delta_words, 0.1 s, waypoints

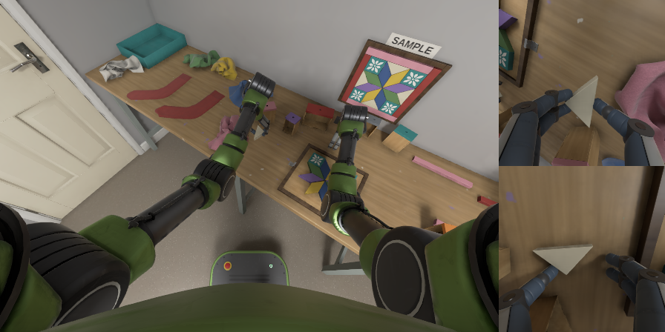R 410 727 560, 1 100 0, -49 0 -87, 69, tips 0 -44 145, 12 42 147, -12 43 147. L 42 652 551, 31 95 -4, -92 30 23, 28, tips 0 23 145, 12 -22 146, -12 -22 147. Base. Head 0 60. Camera 747, 0 87 50, 100 0 0

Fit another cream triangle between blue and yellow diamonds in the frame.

R right 2 up 4 near 11 tipaway 0t500500500i500500500m500500500 L right 1 close 14t500492498i500508498m500507498 B500500500 E501500
